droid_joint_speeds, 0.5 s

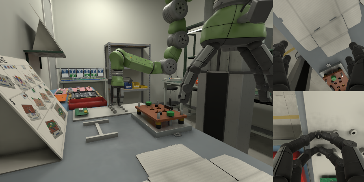R joints 4 -9 21 95 134 129 40, 447 -223 32, 7 0 -100, 1 100 0, 12, tips 18 -14 147, 18 14 147, -18 7 147, -18 -8 147. L joints 32 -24 78 62 114 155 -132, 404 398 174, 0 0 -100, 83 -56 0, 126, tips 18 74 147, 18 -74 147, -18 -74 147, -18 74 147. Torso joints 765. Base. Camera 661 585 228, -38 -91 -16, -92 39 -1

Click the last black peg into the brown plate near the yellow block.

[0.00, -0.01, 0.03, 0.01, -0.03, 0.04, -0.03, 1.00, 0.000, 0.036, -0.017, 0.000, -0.051, -0.026, 0.000, -0.041, -0.028, 0.000, 0.041, -0.028, 0.00, 0.00, 0.00, 0.00, 0.00, 0.00, 0.00, 0.00, 0.000, 0.000, 0.000, 0.000, 0.000, 0.000, 0.000, 0.000, 0.000, 0.000, 0.000, 0.000, 0.000, 0.000, 0.000, 0.000]
